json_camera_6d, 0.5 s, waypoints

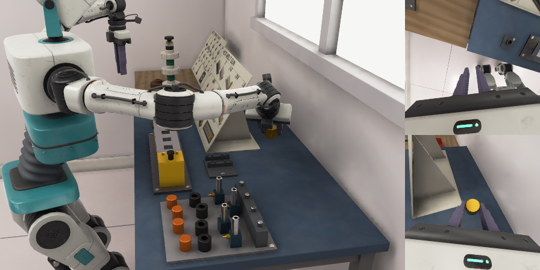R 225 -17 1294, 22 35 91, 96 10 -27, 41. L -327 -261 1612, 1 91 42, 56 35 -75, 21. Base. Camera 627, -1 -90 -43
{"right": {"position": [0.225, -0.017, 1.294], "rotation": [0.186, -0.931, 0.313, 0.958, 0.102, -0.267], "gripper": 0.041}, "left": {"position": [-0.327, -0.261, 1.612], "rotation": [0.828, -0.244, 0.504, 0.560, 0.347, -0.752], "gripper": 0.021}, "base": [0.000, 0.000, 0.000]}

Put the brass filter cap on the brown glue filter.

{"right": {"position": [0.085, -0.043, 1.233], "rotation": [-0.010, -0.939, 0.343, 1.000, -0.015, -0.013], "gripper": 0.031}, "left": {"position": [-0.328, -0.261, 1.612], "rotation": [0.828, -0.245, 0.504, 0.560, 0.347, -0.752], "gripper": 0.021}, "base": [0.000, 0.000, 0.000]}
